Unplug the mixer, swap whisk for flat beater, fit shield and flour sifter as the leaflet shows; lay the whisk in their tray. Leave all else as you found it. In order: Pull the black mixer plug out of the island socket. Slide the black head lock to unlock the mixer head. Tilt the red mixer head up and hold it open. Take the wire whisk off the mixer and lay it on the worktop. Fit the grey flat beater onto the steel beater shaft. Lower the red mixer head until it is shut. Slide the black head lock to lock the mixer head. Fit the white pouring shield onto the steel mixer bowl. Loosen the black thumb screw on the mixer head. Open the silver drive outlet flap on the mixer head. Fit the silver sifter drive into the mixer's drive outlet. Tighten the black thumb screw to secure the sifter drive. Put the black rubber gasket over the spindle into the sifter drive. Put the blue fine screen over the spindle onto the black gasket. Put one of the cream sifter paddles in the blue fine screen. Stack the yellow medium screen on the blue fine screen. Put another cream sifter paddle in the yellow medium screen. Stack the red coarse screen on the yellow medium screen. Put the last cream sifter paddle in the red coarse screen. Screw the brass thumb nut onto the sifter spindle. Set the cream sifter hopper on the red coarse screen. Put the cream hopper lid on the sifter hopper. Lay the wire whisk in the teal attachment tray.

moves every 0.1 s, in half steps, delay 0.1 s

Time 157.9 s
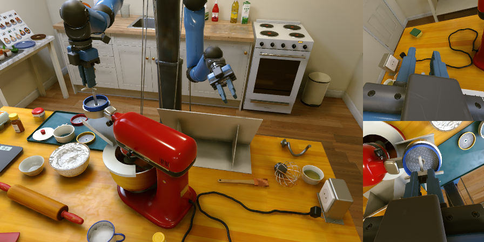C537 R423609443499600500417500556015e417570520 L545622444521534408416554500028e518652559

hold
hold
hold
R503506501
R503514501
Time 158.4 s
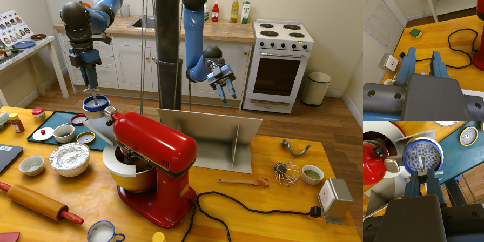C537 R422610443500600500417500556015e417571520 L544622444521534408416554500028e518652558

R503520501
R500524500
R497520499
R498512501
R500506500
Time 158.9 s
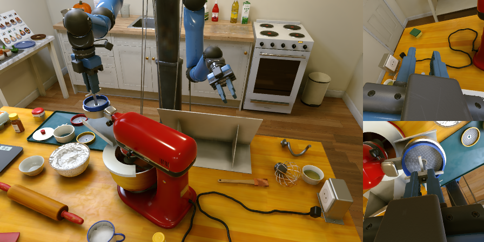C537 R423615443500600500417500556015e417575521 L544622444521534408416554500028e518652558

hold
hold
R501512502
R501528502
R500542500
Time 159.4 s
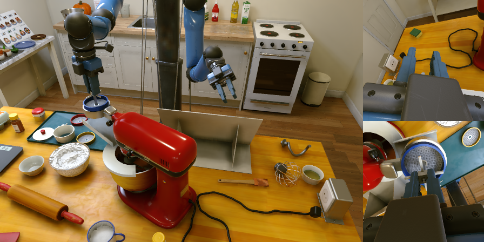C537 R423618443500600500417500556015e417577521 L544622444521534408416554500028e518652559

R500544500
R500536500
R500524500
R501516502
R501508502
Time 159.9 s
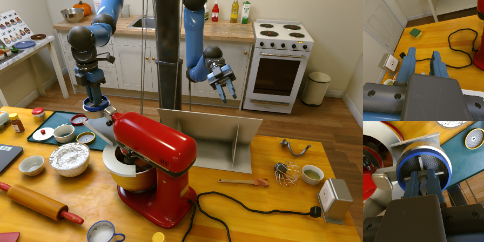C537 R423627443500600500417500556015e417581522 L544622444521534408416554500028e518652558

hold
hold
hold
R500500500500500500528
hold
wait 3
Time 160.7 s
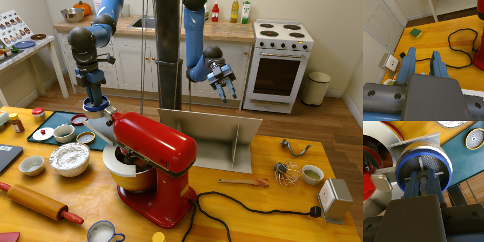C537 R423627443500600500417500556022e417581522 L544622444521534408416554500028e518652559

R500500500
hold
hold
R500496500
R500478500
R500460500
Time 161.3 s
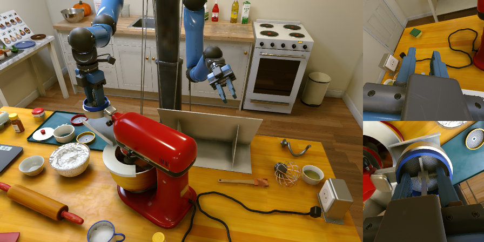C537 R423627443500600500417500556043e417580522 L544622444521534408416554500028e518652559

R500444500
R496436502500498500500
R483430501500490496500
R463438501500482491500
R430480505503476492500
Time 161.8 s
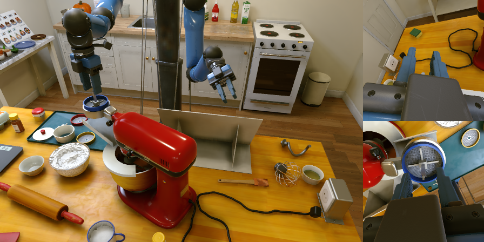C537 R420611443502600500414502552043e414571520 L544622444521534408416554500028e518652559

R405530512504474494500
R405570518505476496500
R421592524505480498500
R442604532504482500500
R458608538503484501500
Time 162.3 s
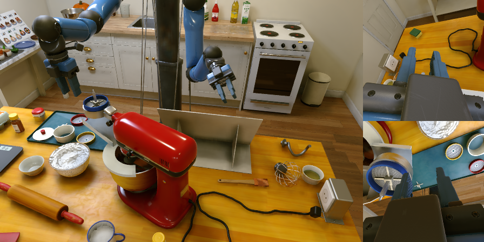C537 R398625447506600505405504532043e402585523 L544622444521534408416554501028e518652558

R467610545503484501500
R470610551501484502500
R473608558501484502500
R476604563501486502500
R475602568500486500500
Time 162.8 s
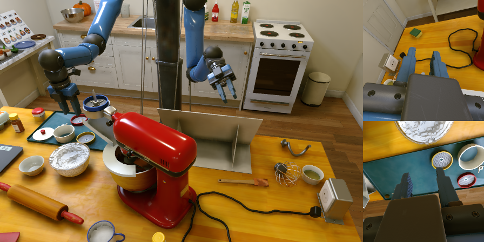C537 R389655461504600508402503517043e399613536 L544622444521534408416554501028e518652558

R479600571498484501500
R482598574498484501500
R483598575496486502500
R485600570495484502500
R487600560493484503500
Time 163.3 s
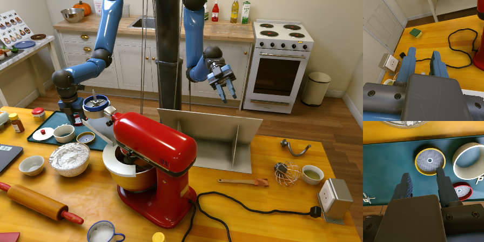C537 R383682480503600505400503503043e399635556 L544622444521534408416554501028e518652558

R491582539493486503500
R497556519493490503500
R501526506
R501508502
hold
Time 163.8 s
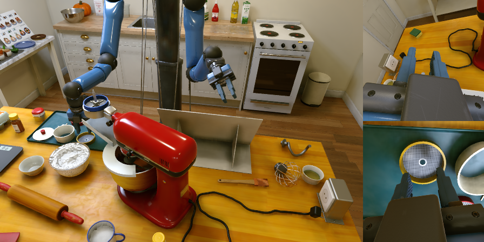C537 R382698487500600500400500493043e400641565 L544622444521534408416554500028e518652559

hold
R500516496
R500532491
R501540493
R502540495
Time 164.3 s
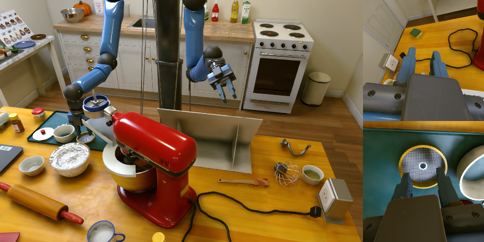C537 R382703486500600500400500494043e400640564 L544622445521534408416554500028e518652559

R501528497
R500514500
hold
hold
R501500502
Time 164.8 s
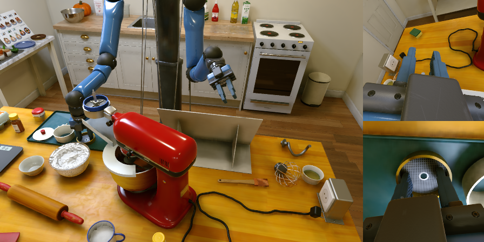C537 R382709486500600500400500494043e400640563 L544622444521534408416554500028e518652559

hold
hold
hold
R500498500500500500517
hold
hold
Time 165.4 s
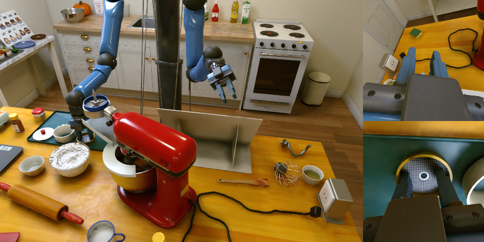C537 R382709486500600500400500494049e400640563 L544622444521534408416554500028e518652559

hold
hold
R500500500
R500490500
R500470500
R500440496502498499500
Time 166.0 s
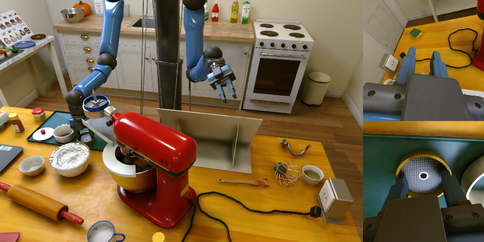C537 R382706486500600500400500494058e400640563 L544622444521534408416554500028e518652559

R502410484507498497500
R505392467511498495500
R509388450509496496500
R510392439507496495500
R511394432
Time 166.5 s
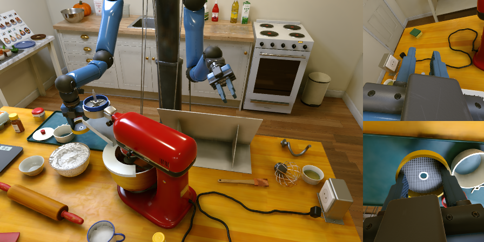C537 R384678476504600507401504491058e398629549 L544622444521534408416554500028e518652559

R516394432502496499500
R518394431
R516392434500498500500
R514390439499498498500
R517388444497496499500
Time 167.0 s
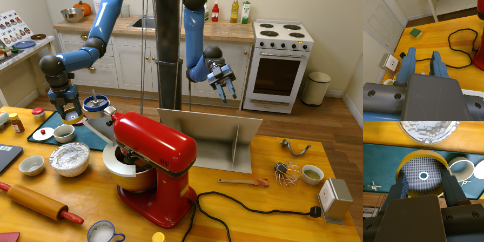C537 R388649457504600508401505488058e398604531 L544622444521534408416554500028e518652559

R519386450496496500500
R524386456496498500500
R533386461495498498500
R551390467493500499500
R568400472494500501500
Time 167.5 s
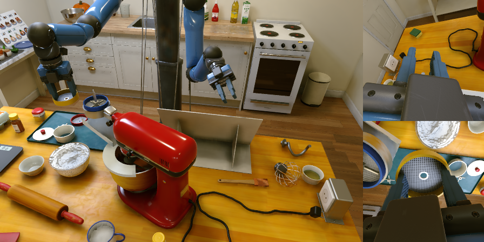C537 R397619446505600503401505486058e402577521 L544622444521534408416554500028e518652559

R590422480494502501500
R606450488495506502500
R598484494498508505500
R567508499499510507500
R536518502500508504500
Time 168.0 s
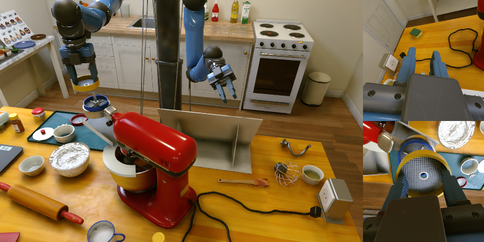C537 R420607443502600500400502490058e414569520 L544622444521534408416554500028e518652559

R512510501501504502500
R498502501
hold
hold
hold
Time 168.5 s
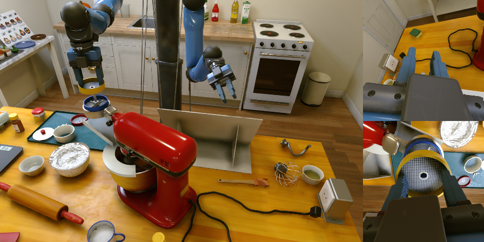C537 R422610443500600500400500493058e417571520 L544622444521534408416554500028e518652558

hold
R503498501
hold
hold
hold
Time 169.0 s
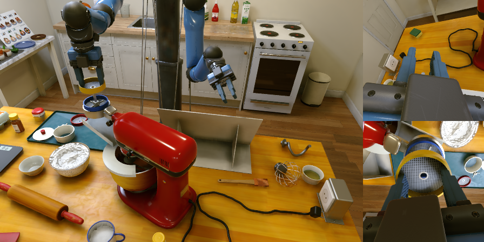C537 R423609443500600500400500493058e417571520 L544622444521534408416554500028e518652559

R499504503
R501510502
R500514500
R500514500
R500516500
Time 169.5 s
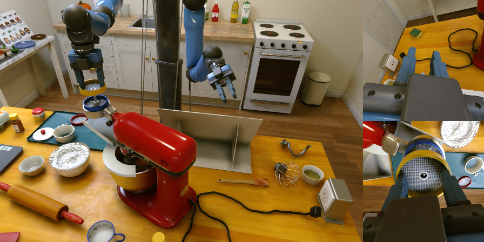C537 R423612443500600500400500493058e417573520 L544622444521534408416554500028e518652559

R500516500
R501514502
R501508502
R500504500
R500500500
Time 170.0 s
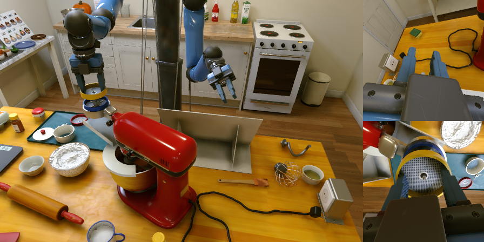C537 R423616443500600500400500493058e417575521 L544622444521534408416554500028e518652558

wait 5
R498498501
hold
hold
hold
R500516500
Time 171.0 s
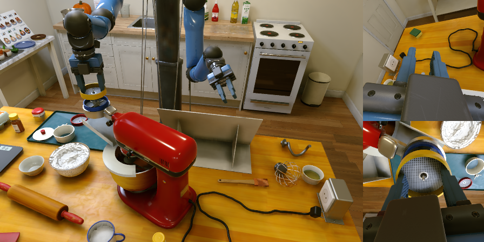C537 R422615443500600500400500493058e417575521 L544622444521534408416554500028e518652559

R500532500
R501534502
R501526502
R500518500
R500510500
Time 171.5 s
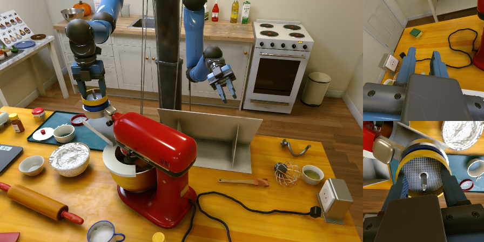C537 R422622443500600500400500493058e417579521 L544622444521534408416554501028e518652559

hold
hold
R499500503500500500490
R498500501500500500490
R500500500500500500490
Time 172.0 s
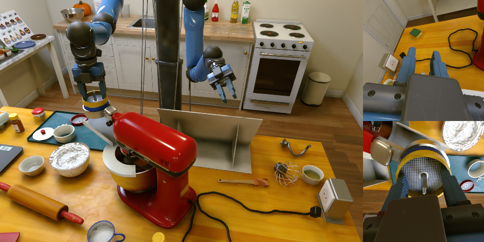C537 R422623443500600500400500493058e417580521 L544622444521534408416554500028e518652559

R500500500
hold
R500500500500500500483
hold
hold
